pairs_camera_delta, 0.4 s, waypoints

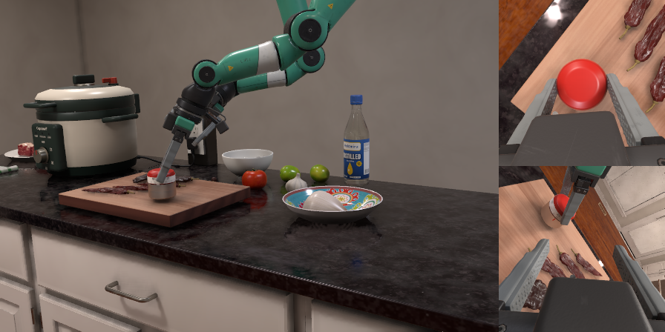R -164 -92 1372, -44 56 -70, -74 -67 -7, 80. L -195 17 1240, -42 90 13, -11 -20 97, 61. Base. Camera 352, -4 -98 -20

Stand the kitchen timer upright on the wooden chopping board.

R: rotation rx=+0.0 ry=+0.0 rz=+0.0 | L: position x=+2 y=+9 z=+3 rotation rx=+0.1 ry=+0.1 rz=-1.1 grip=-10 | base forward=+0 left=+0 turn_left=+0.0
